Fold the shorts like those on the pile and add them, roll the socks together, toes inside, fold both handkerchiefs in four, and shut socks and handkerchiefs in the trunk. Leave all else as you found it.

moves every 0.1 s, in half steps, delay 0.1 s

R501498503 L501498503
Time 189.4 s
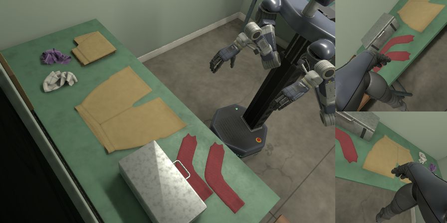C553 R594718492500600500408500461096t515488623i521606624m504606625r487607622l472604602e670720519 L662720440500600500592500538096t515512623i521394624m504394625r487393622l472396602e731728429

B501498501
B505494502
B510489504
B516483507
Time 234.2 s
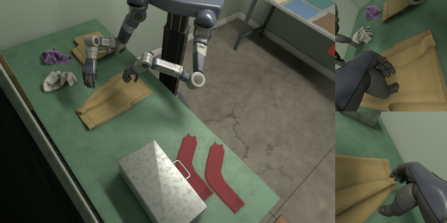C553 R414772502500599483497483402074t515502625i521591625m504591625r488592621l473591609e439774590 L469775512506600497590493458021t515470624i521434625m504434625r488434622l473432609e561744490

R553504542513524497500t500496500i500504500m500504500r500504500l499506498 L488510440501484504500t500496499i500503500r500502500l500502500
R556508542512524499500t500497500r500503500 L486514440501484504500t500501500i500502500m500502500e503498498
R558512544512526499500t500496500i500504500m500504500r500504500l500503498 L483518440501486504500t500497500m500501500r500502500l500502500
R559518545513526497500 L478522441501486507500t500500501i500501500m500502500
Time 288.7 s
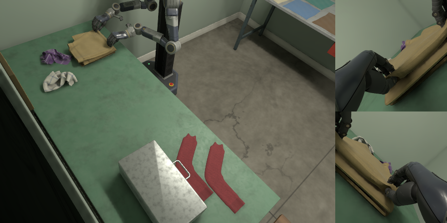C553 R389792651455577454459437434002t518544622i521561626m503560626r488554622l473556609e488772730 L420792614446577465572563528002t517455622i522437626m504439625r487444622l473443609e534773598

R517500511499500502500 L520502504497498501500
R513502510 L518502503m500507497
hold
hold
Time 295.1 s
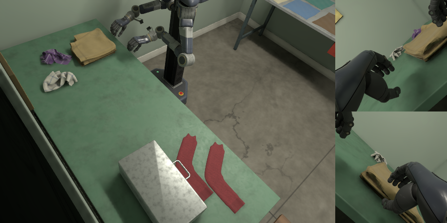C553 R431785633458579457456440433040t515519624i521574625m504574625r488575622l472577609e530757710 L462786596449579467574560530040t515481624i521426625m504426626r487426621l472423609e557768558

B500560499
B500562499
B501565499
B501567499
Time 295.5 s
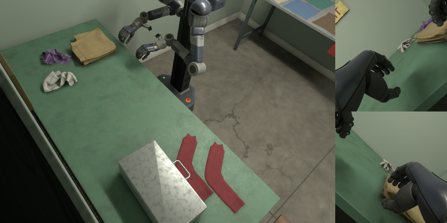C553 R448785614457579457456440433040t515519624i521574625m504574625r488575622l472577609e547757690 L479786576449579467574560529040t515481624i521426625m504426626r487426621l472423609e573768538

B500569499
B500571499
B500572499
B500573499
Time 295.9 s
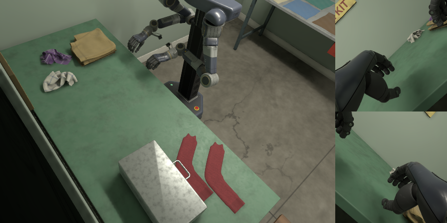C553 R467785591457579457456440433040t515519624i521574625m504574625r488575622l472577609e567757667 L498786553449579468574560529040t515481624i521426625m504426626r487426621l472423609e592768515

B500573499
B501574499
B501574499
B500574499
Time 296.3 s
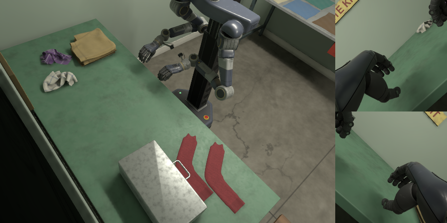C553 R488785566457579457455440434040t515519624i521574625m504574625r488575622l472577609e588757642 L519786528448579468574560529040t515481624i521426625m504426626r487426621l472423609e613768490

B500574499
B500573499
B500572499
B500571499
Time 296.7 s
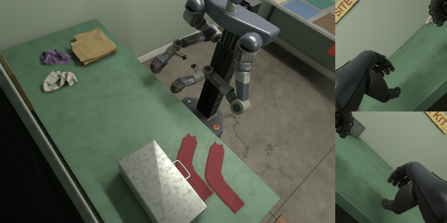C553 R509785541457579457455440434040t515519624i521574625m504574625r488575622l472577609e609757617 L539786503448579468574560529040t515481624i521426625m504426626r487426621l472423609e633768465

B501569499
B501567499
B500565499
B500563499
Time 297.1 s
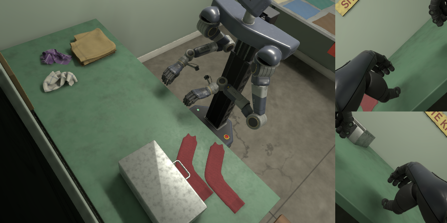C553 R528785518457579457455440434040t515519624i521574625m504574625r488575622l472577609e628757594 L559786480448579468575560529040t515481624i521426625m504426626r487426621l472423609e652768441

B500560499
B500557500
B500554500
B500551499
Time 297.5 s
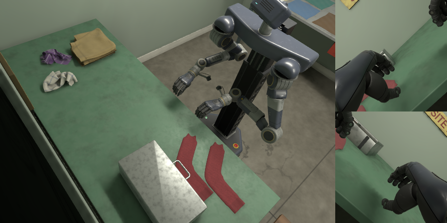C553 R546785497457579458455440434040t515519624i521574625m504574625r488575622l472577609e645757573 L576786459448579468575560528040t515481624i521426625m504426626r487426621l472423609e669768420

B501547499
B501543499
R499500502 B500540499
B500536499
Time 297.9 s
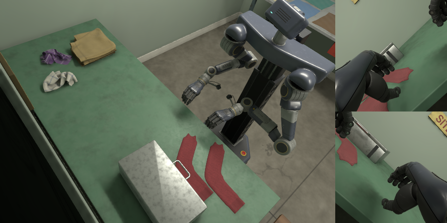C553 R559785481456579458455440434040t515519624i521574625m504574625r488575622l472577609e659757557 L589786443448579468575560528040t515481624i521426625m504426626r487426621l472423609e682768404

B500532500
B500527500
B500523500
B500518500
